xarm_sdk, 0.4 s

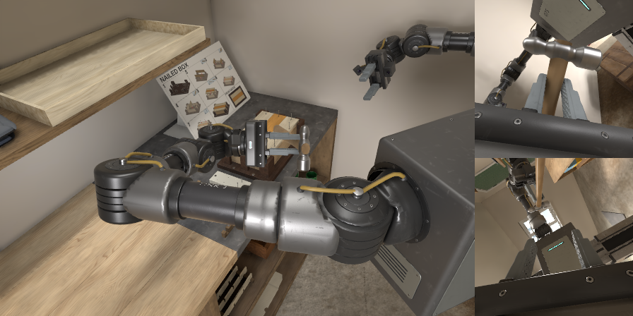R 516 -123 1113, -53 83 -17, -13 -28 -95, 54. L 378 181 1103, -54 -84 4, -39 21 -90, 24. Base. Camera -197 508 1589, 75 -23 -62, -36 -93 -9
right.set_servo_cartesian([516.2, -122.8, 1112.8, -100.2, 15.1, 30.0])
right.set_gripper_position(414)
left.set_servo_cartesian([378.2, 181.2, 1102.8, -87.5, -25.9, 145.9])
left.set_gripper_position(184)
base.move(0.0, 0.0, 0.0)

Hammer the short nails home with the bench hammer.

right.set_servo_cartesian([504.3, -134.9, 1142.9, -86.6, 1.8, 40.4])
left.set_servo_cartesian([344.1, 128.9, 1139.8, -85.8, -14.3, 125.7])
left.set_gripper_position(3)
